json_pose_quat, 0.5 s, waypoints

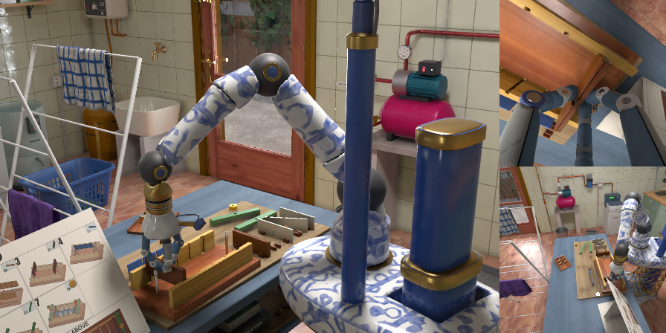R 311 386 103, 4 -5 -100, -23 97 -6, 6, tips 0 -15 146, 6 7 143, -6 7 143. Base. Camera -812 1000 785, 75 -58 -33, -62 -78 -2
{"arm": {"position": [0.311, 0.386, 0.103], "rotation": [0.019, -0.117, 0.993, -0.029], "gripper": 0.006, "thumb": [0.000, -0.015, 0.146], "index": [0.006, 0.007, 0.143], "middle": [-0.006, 0.007, 0.143]}, "base": [0.000, 0.000, 0.000]}

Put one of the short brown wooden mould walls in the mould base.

{"arm": {"position": [0.311, 0.385, 0.078], "gripper": 0.000, "thumb": [0.000, 0.002, 0.136], "index": [-0.006, -0.004, 0.134], "middle": [0.006, -0.004, 0.133]}}
